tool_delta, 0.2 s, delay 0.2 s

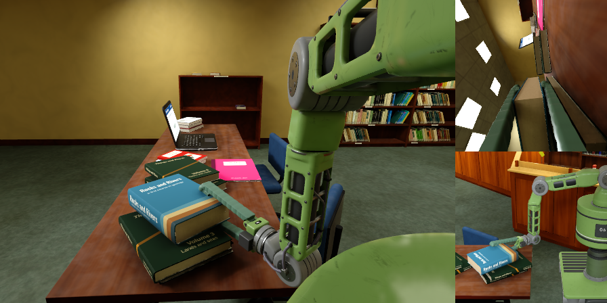R -55 375 717, -65 -5 76, -3 100 4, 60. Camera 468, 0 30 95, 100 -1 0

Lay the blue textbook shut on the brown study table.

R507467502504501508479
